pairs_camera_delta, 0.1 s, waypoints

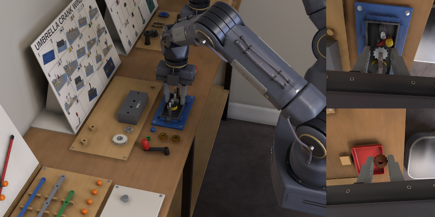R 114 -225 1827, -2 80 60, 96 17 -20, 26. L 37 -30 1686, -1 81 59, 97 16 -20, 38. Base. Camera 1010, 1 -81 -59

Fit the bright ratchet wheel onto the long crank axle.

R: rotation rx=-0.3 ry=+0.2 rz=-0.3 grip=-10 | L: rotation rx=+0.1 ry=+0.4 rz=+0.4 | base forward=+0 left=+0 turn_left=+0.0
